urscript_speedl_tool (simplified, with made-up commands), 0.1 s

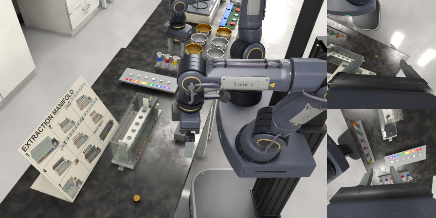R 59 803 1143, 0 100 0, -87 0 49, 49. L 68 682 565, 0 100 0, 1 0 -100, 110. Base. Camera 1115, 0 71 70, 100 0 0

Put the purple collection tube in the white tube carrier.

right: speedl(in_tool([-0.005, 0.004, 0.002, 0.00, 0.00, 0.00]), a=5)
right: rq_move(140)
left: speedl(in_tool([-0.001, -0.007, -0.001, 0.00, 0.00, 0.00]), a=5)
left: rq_move(0)
set_base([0.018, 0.236, -0.26])
